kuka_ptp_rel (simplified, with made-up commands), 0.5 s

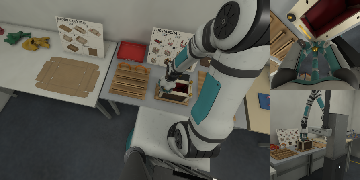R joints -15 24 140 0 16 -168, 380 86 160, 0 0 -100, -100 -4 0, 15, tips 0 -14 146, 13 -4 146, 9 12 146, -9 13 146, -15 -5 146. Torso joints 874. Base. Camera -3 201 938, 38 9 -92, 24 -97 0

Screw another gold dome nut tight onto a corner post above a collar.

PTP_REL {A1 -0.20, A2 -0.47, A3 0.25, A4 -0.02, A5 0.20, A6 0.23}
GRIP(0.0)
SET_index({index_x 1.0, index_y 0.8, index_z 1.0})
